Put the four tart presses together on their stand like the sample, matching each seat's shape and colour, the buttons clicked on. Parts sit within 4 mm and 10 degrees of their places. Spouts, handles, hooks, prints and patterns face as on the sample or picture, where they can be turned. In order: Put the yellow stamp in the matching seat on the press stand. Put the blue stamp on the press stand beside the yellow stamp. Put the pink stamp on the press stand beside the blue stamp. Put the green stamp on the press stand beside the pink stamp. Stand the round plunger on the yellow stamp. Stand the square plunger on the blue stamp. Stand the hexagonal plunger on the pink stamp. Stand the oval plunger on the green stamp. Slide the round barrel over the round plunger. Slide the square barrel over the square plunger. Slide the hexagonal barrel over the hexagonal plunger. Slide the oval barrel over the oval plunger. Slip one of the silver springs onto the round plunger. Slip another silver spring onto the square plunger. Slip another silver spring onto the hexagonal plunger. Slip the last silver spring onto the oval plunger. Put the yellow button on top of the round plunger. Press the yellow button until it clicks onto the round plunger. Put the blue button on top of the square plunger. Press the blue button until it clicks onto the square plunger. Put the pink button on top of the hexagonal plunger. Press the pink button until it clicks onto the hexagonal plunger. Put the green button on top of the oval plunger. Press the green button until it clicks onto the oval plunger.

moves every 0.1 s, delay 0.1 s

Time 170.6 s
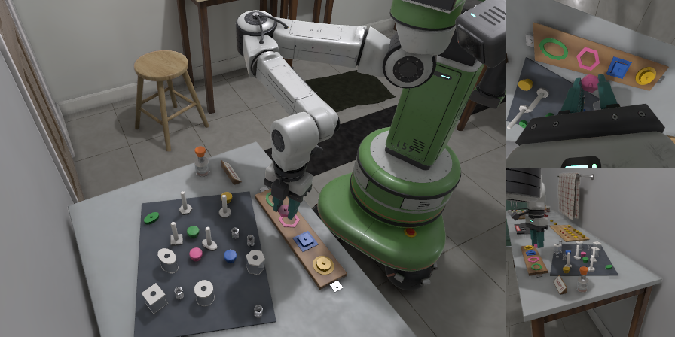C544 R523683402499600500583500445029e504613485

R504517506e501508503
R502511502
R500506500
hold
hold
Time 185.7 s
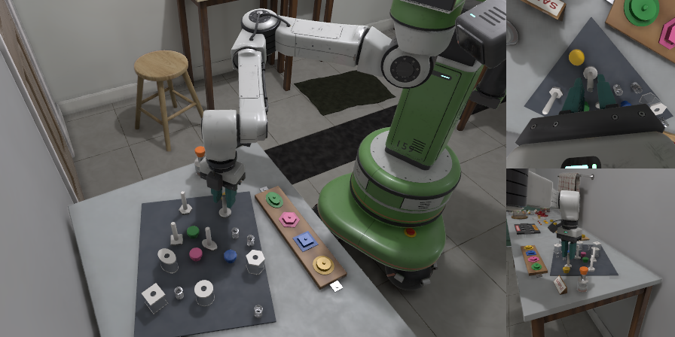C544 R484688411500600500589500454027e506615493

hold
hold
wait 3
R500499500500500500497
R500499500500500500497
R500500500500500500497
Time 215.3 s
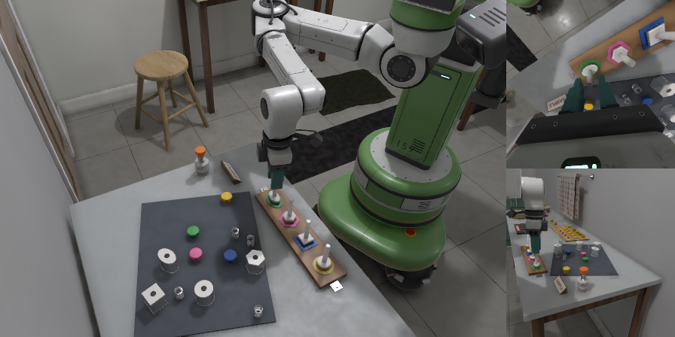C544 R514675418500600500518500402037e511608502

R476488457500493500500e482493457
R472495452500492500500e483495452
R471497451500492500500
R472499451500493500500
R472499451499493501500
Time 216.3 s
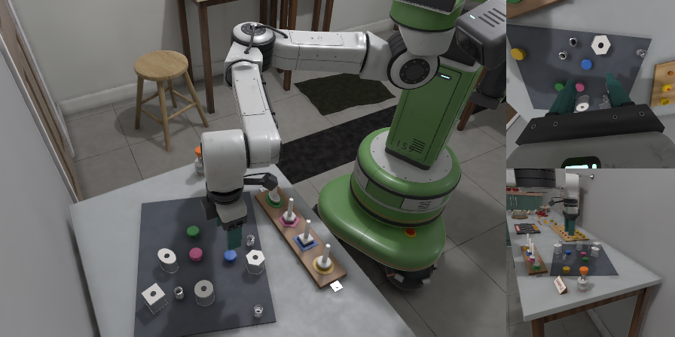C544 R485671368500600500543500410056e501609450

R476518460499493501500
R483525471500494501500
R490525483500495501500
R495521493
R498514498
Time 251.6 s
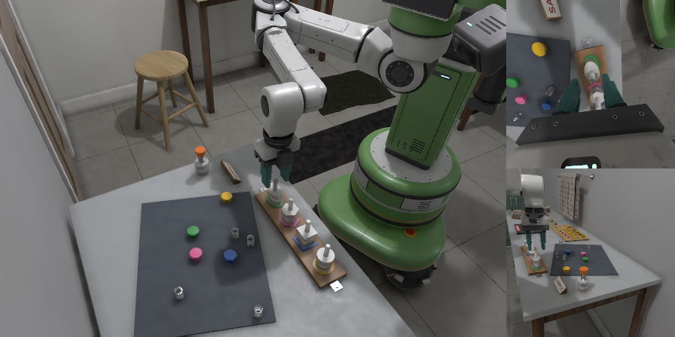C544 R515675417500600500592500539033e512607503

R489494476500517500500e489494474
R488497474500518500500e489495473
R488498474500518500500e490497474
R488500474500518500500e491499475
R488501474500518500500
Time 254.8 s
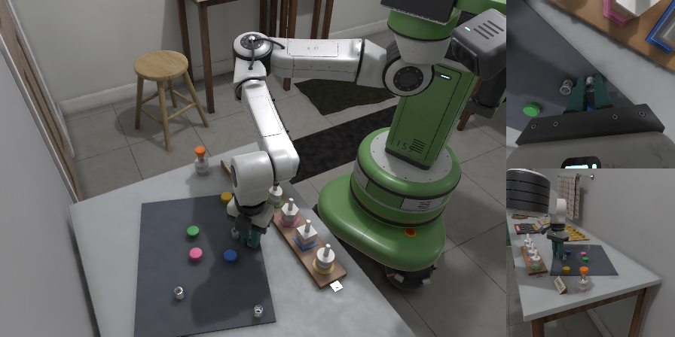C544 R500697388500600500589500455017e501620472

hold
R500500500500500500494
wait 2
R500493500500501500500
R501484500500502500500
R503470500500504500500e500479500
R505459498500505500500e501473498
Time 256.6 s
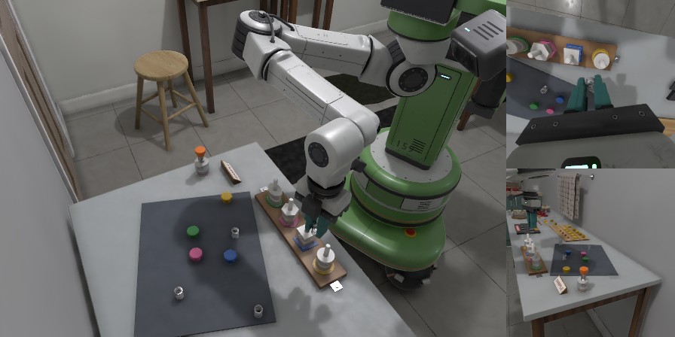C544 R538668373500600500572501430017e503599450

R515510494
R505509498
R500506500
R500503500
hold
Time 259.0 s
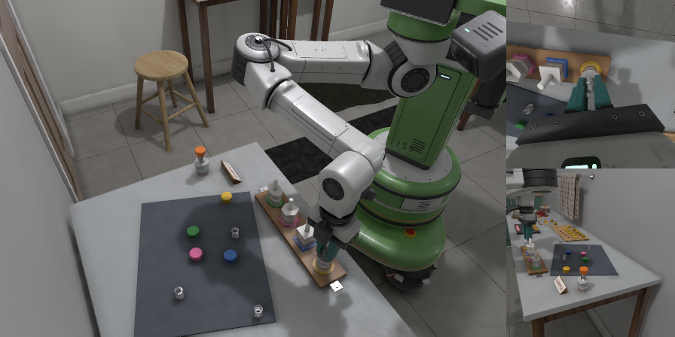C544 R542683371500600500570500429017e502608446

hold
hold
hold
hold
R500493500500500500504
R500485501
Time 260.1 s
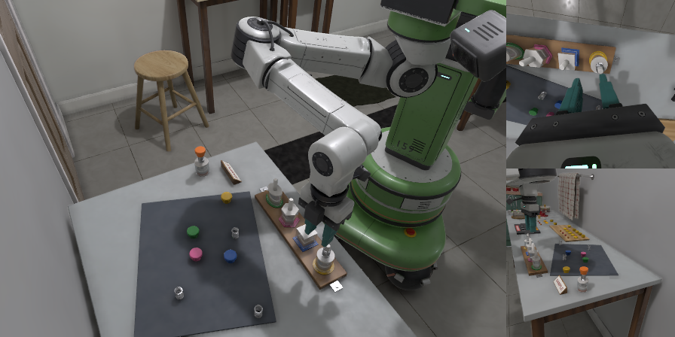C544 R531671376500600500569500428033e502601456

R451499521500502500500e500501535
R451501520500502500500e501504532
R452501520500502500500e501504528
R452506520500502500500e501506524
R454513520500502501500
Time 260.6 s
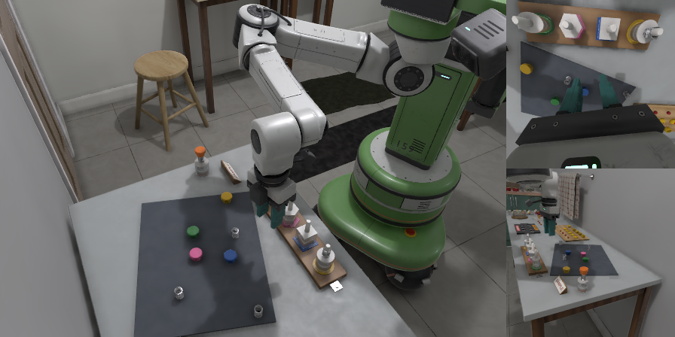C544 R505671387501600500567499425033e503603472

R460521517500502501500
R468526513
R480529509500501500500
R491527504500501500500e499514501
R497520501
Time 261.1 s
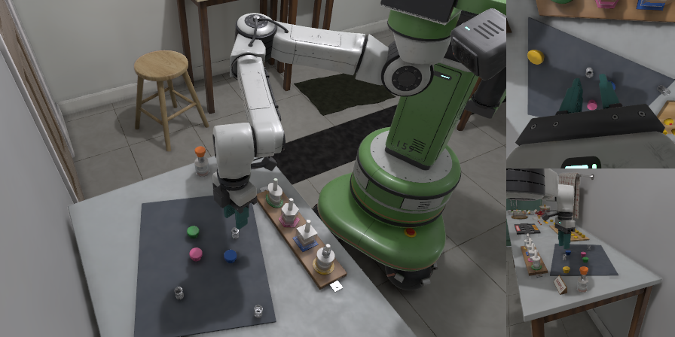C544 R491685393500600500565499424033e502612477

R500512500
R500505500
hold
R500500500
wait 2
R501504500
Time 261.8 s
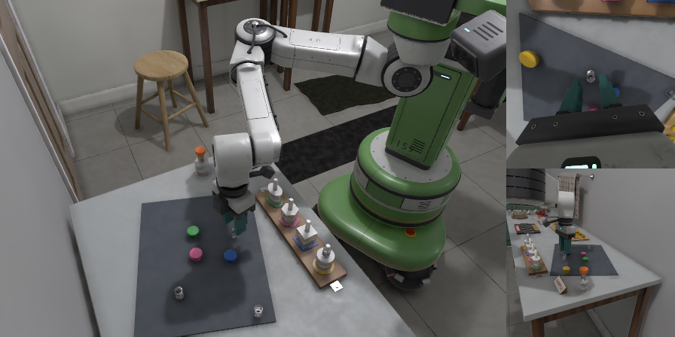C544 R491689393500600500565500424033e502614477

R501509500
R500514500
R500516500
R501513500
R500508500500500501480
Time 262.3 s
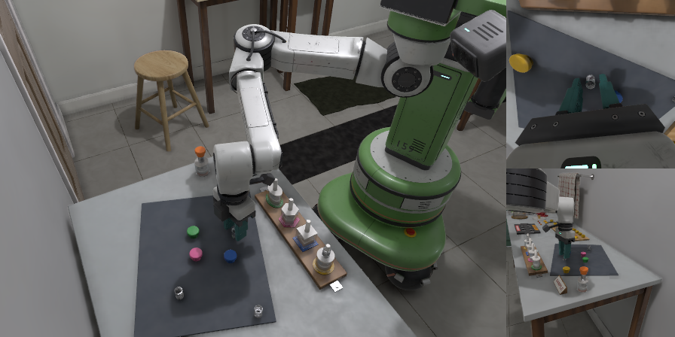C544 R491695393500600500565500424033e502618477

R500504500
R500503500
hold
hold
hold
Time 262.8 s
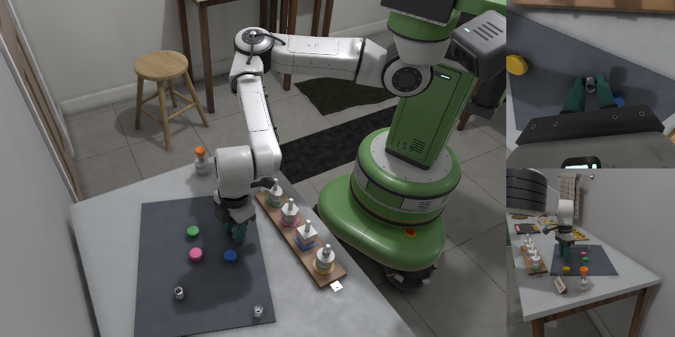C544 R491697393500600500565500424017e502619476

hold
hold
R500499500500500500495
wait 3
R500493500
R501484500e500488501
R503471500e501480502
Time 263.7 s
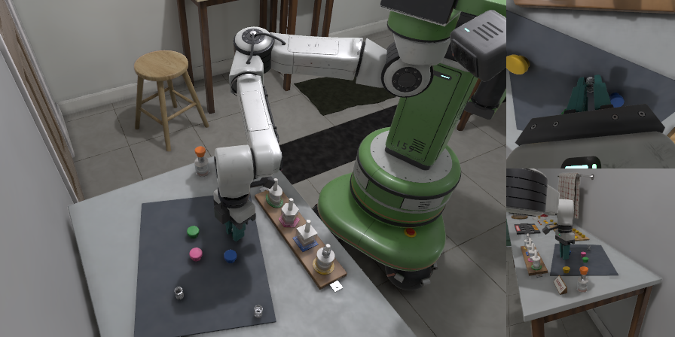C544 R491695393499600500565500424017e502617477

R505461500e502475502
R512455499e503473502
R519451498e504470501
R531460496e504474499
R541470495e503479496
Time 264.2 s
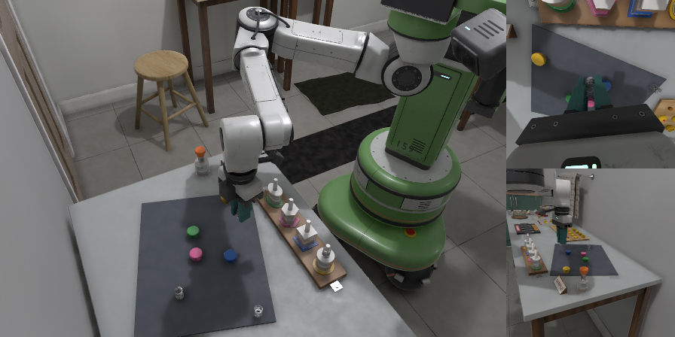C544 R497673392499600500565500424017e504603478

R548481494e502485492
R552492494e500490489
R552500494e499495485
R547502495e498496483
R538507496e498500484
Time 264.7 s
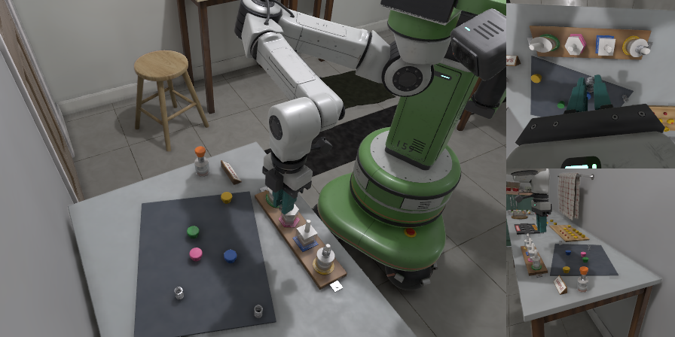C544 R523667389499600500565501424017e504597471

R528510497
R515511498
R505509499500500499500
R500506500
hold
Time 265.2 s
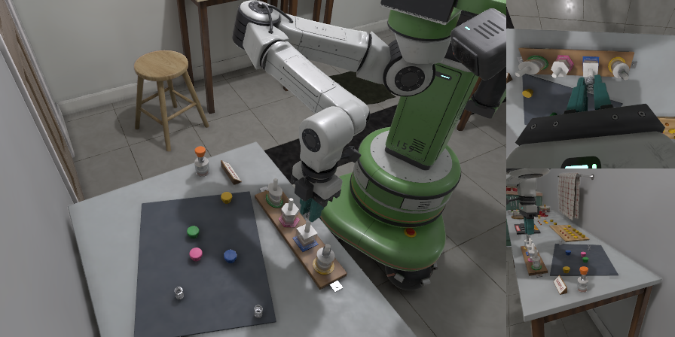C544 R533672388500600500565500424017e503600467

hold
R500504500
R501509500
R501512500
R500513501
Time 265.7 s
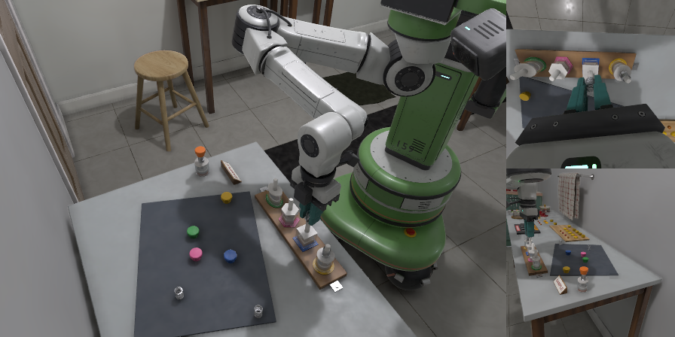C544 R533675388500600500565500424017e502602467

R500514500
R500514500
R500513500
R500511500
R500508500
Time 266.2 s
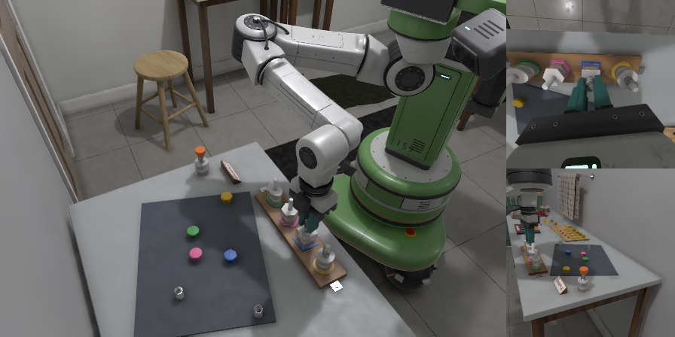C544 R533682388500600500565500424017e501607466

R500505500
R500502500e500498499
hold
hold
hold
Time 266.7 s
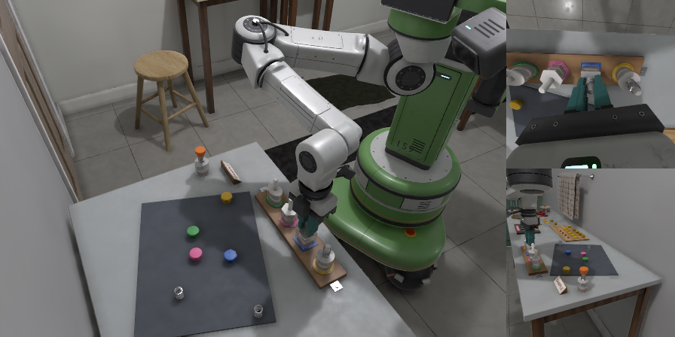C544 R533684388500600500565500424017e501607466

R500499500500500500513
hold
hold
hold
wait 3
R500493500500500500504
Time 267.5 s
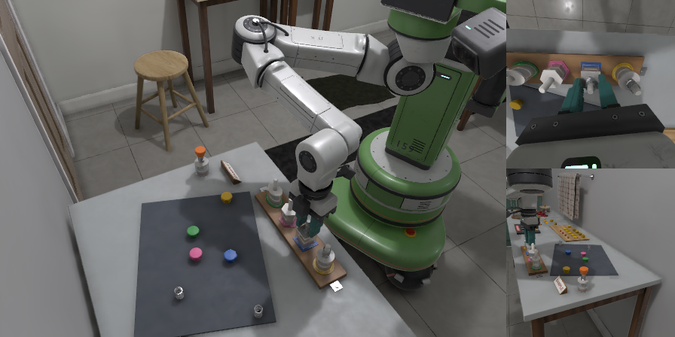C544 R533683388500600500565500424030e501607466

R500486500
R497476496
R493471489
R485476476
R478486464e501494473
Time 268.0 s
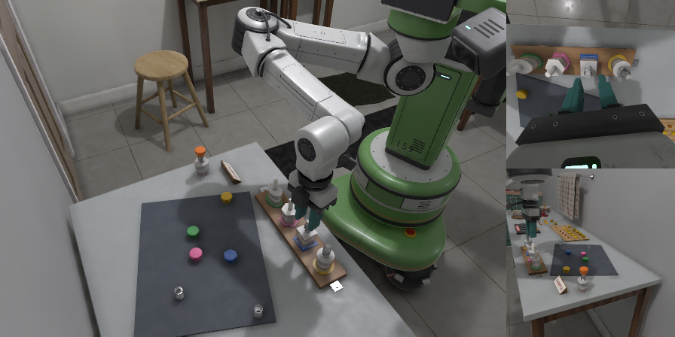C544 R530672382500600500565500424030e502601463

R474493458e501499467
R473496456e502503465
R472499456e502506464
R473502457e504508464
R473508458e505511463
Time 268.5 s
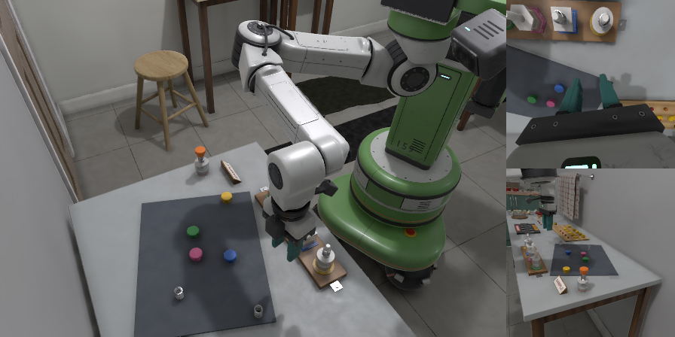C544 R515670359500600500565500424034e503603444

R475514459e506515464
R478521466e506517468
R483529473
R489530484
R495527492
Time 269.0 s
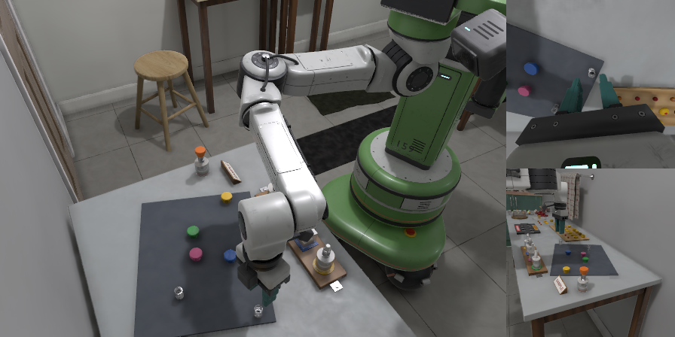C544 R505682343501600500565500424034e506612428

R499520498
R500512500
R500506501
hold
hold
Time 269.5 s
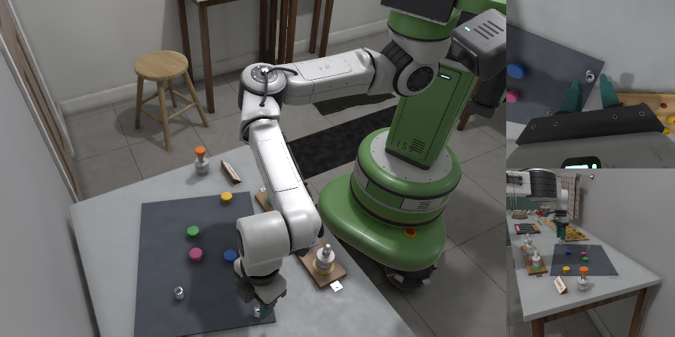C544 R504689343500600500565500424034e506616428

hold
R500504501
R500508502
R500514502e500504500
R501516501
R501513500
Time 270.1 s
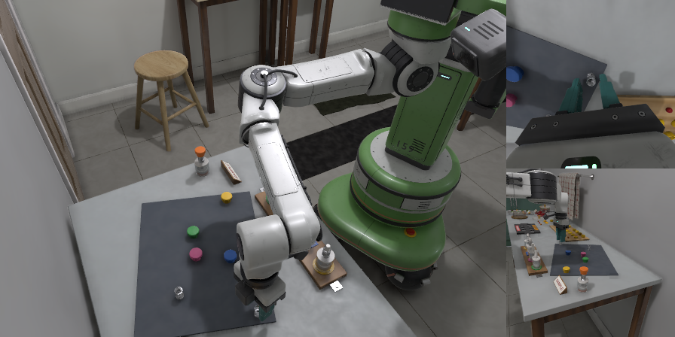C544 R504693343500600500565500424034e506618428

R500508500500500500480
R500504500
R500502500
hold
hold
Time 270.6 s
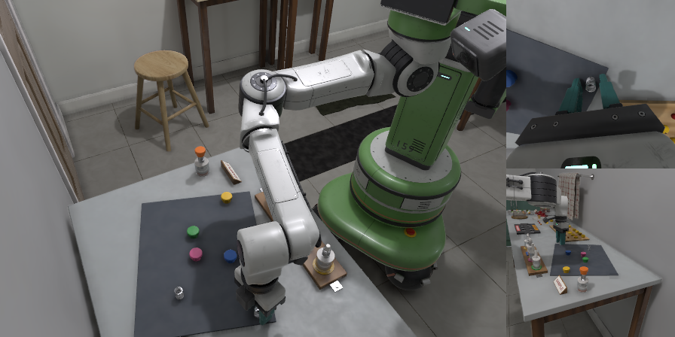C544 R504697343500600500565500424028e506620428

hold
hold
R500500500500500500495
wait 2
R500493500
R501485501
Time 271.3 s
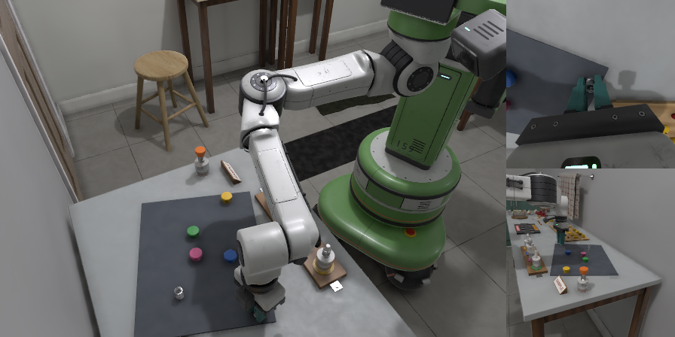C544 R504696343500600500565500424017e506620428

R501473503
R502463506e498477508
R504457513e497472515
R507456521e496471523
R510462531e495475531
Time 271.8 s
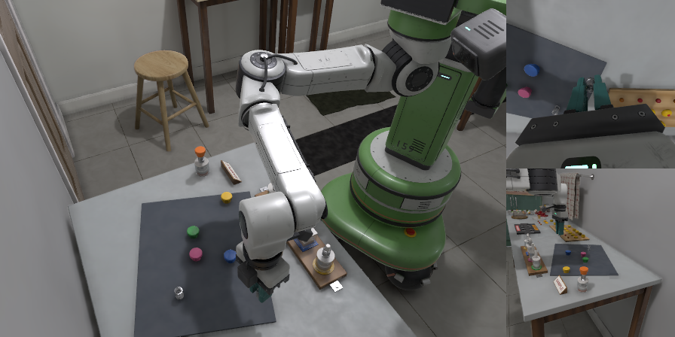C544 R506679347500600500565500424017e505611432

R512469539e494478538
R514480545e495483542
R515486547e497486545
R516494549e498491546
R516498550e500493546
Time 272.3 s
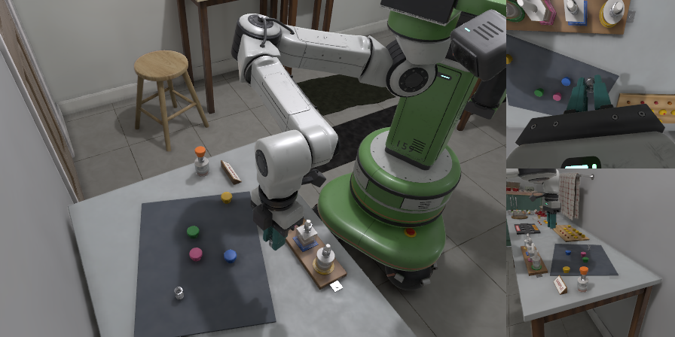C544 R514666372499600500565500424017e503599457

R517500550e502495546
R516502550e505497546
R515502547e507497544
R514504543e508499541
R511506534
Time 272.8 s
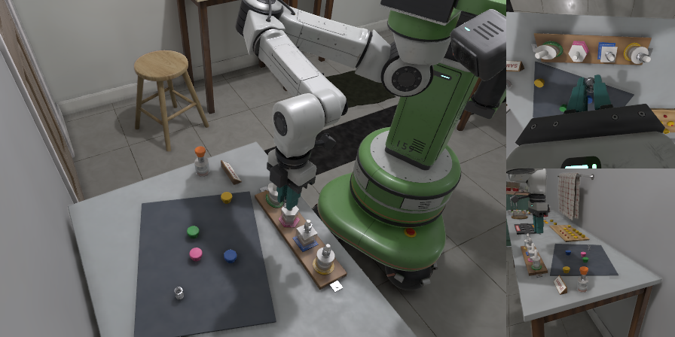C544 R522667395500600500565500424017e505597477

R508509525
R505510513
R502509505
R500506500
hold
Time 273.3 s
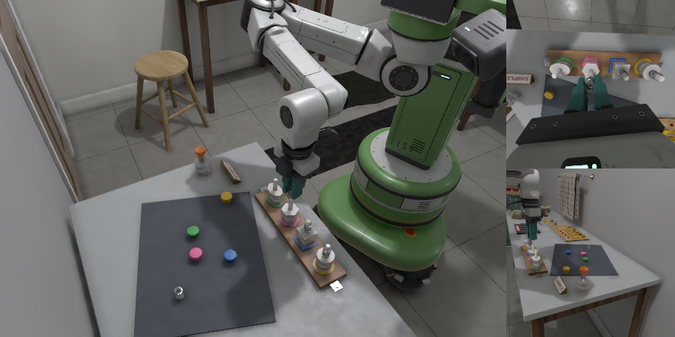C544 R525672404500600500565500424017e507600487

R500500500
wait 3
R500504500
R500509500
R500513500
R500514500
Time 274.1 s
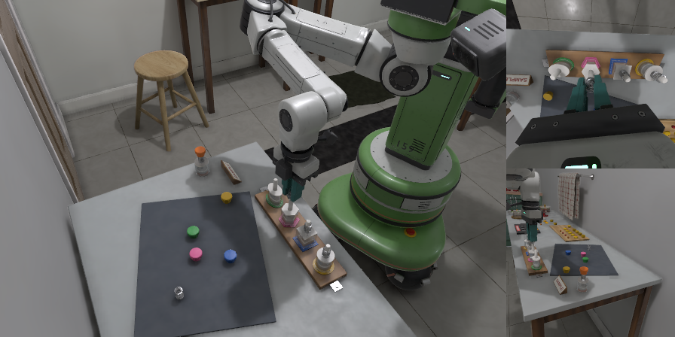C544 R525674404500600500565500424017e506602487

R500514500
R500513500
R500513500
R500512500e499505499
R500508500
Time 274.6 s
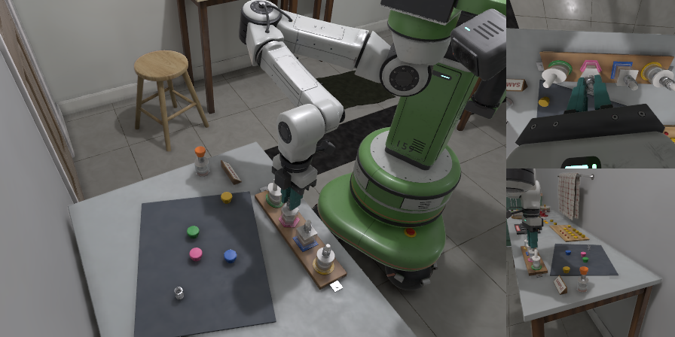C544 R525682404500600500565500424017e505607486

R500504500
hold
hold
R500500500500500500513
R500499500
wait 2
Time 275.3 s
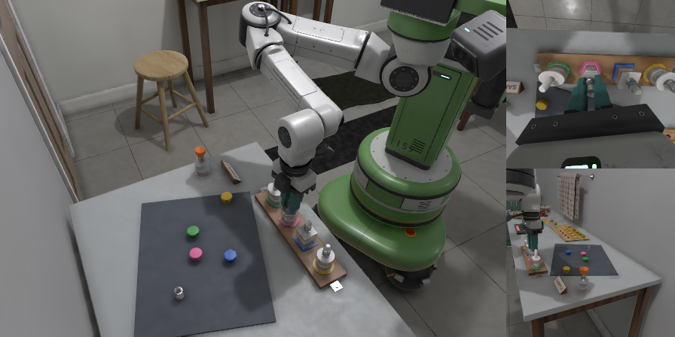C544 R524683404500600500565500424019e505607486

hold
hold
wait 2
R500493501500500500504
R499486500
R494479495
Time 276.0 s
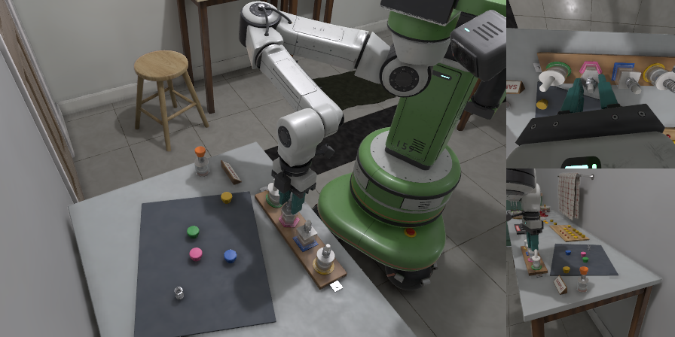C544 R524681404500600500565500424030e506606487

R486476488
R475482479
R466491471e494497477
R461497467e493501472
R460498467e494504470
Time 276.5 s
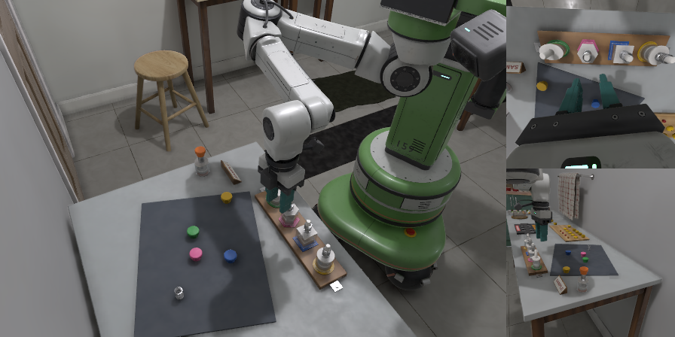C544 R512673394500600500565500424034e504602477

R460500467e495506470
R460499467e496506468
R460499467e497506466
R460500467e498507465
R459501467e499508462
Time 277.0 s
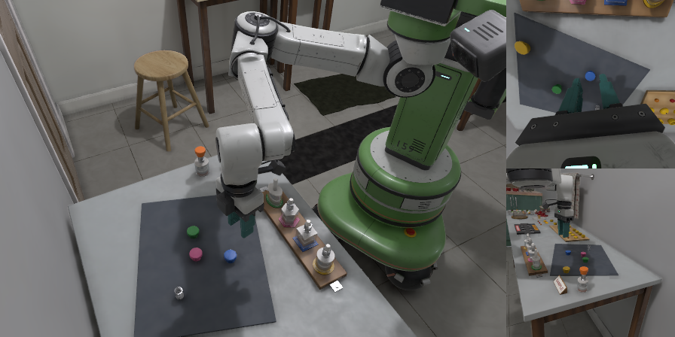C544 R491673377501600500565500424034e502606459

R459503467e501510460
R460507467e504512457
R461510468e506514455
R465516471e509517456
R470521476e510518459
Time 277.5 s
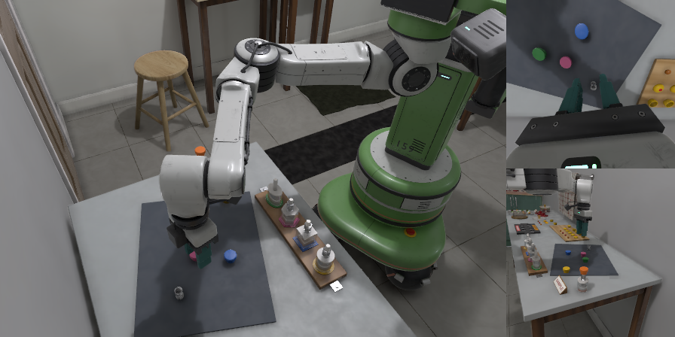C544 R469675359501600500565499424034e504612436

R480526484
R489524492
R496522497
R499512499
R499505500
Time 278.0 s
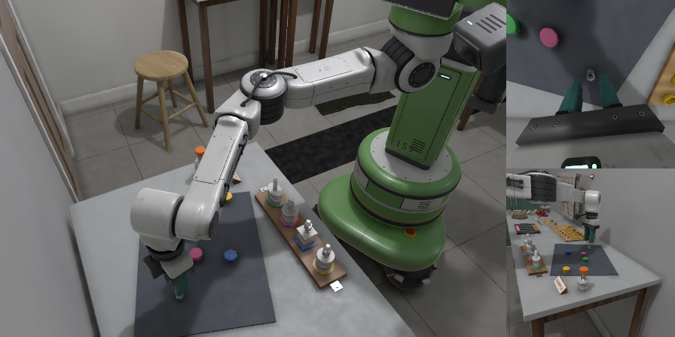C544 R462687353501600500565500424034e507620426

hold
hold
R501500500
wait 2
R500504500
R500509500
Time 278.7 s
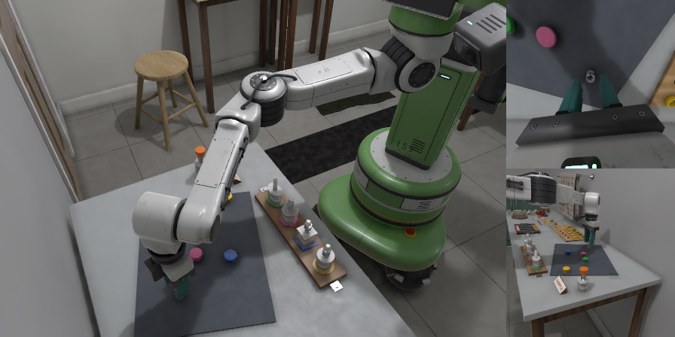C544 R462689353500600500565500424034e507621426

R501514500
R501516500
R500513500
R500508501500500500480
R500504501
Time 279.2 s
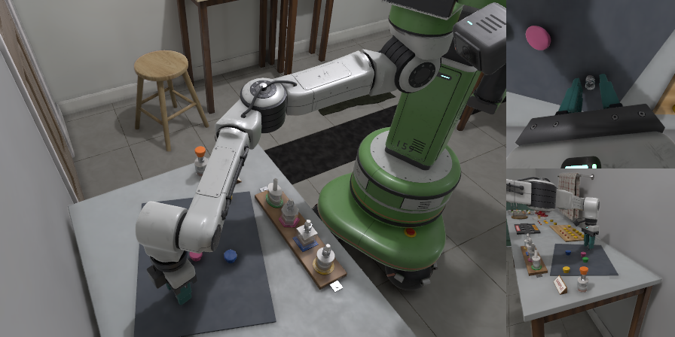C544 R462696353500600500565500424034e507625426

R500502500
hold
hold
hold
hold
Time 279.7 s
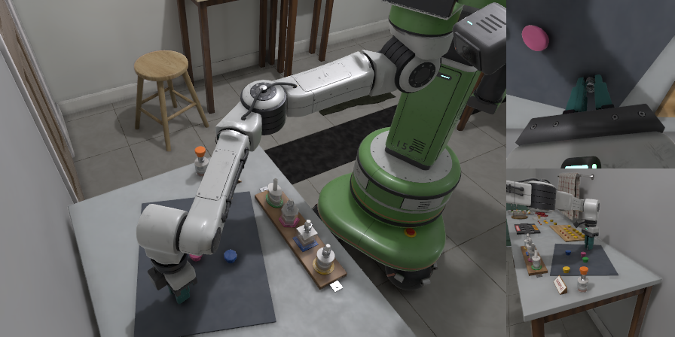C544 R462697353500600500565500424017e507625426

hold
R500500500500500500495
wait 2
R500492500
R501482501
R502468504e495480509
R506458507e493473516
